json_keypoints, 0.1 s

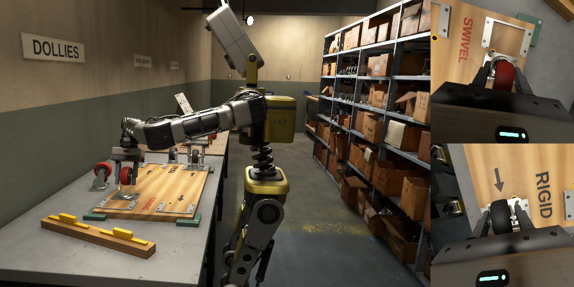R 276 -173 69, 0 39 -92, 100 0 0, 52. L 482 187 82, 0 39 -92, 100 0 0, 49. Base. Camera 98 1209 470, 6 -97 -22, -100 -7 3
{"right": {"points": [276.3, -219.4, 179.2, 240.3, -172.7, 68.7, 312.1, -173.0, 68.5]}, "left": {"points": [482.8, 141.0, 192.7, 516.8, 187.6, 82.0, 448.2, 187.3, 82.1]}, "base": [0.0, 0.0, 0.000]}

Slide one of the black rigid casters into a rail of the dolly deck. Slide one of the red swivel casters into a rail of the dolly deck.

{"right": {"points": [276.4, -228.3, 180.3, 245.5, -181.7, 69.7, 307.1, -182.0, 69.6]}, "left": {"points": [482.8, 140.0, 198.7, 511.6, 186.6, 88.0, 453.6, 186.3, 88.0]}, "base": [-0.3, 0.0, 0.000]}
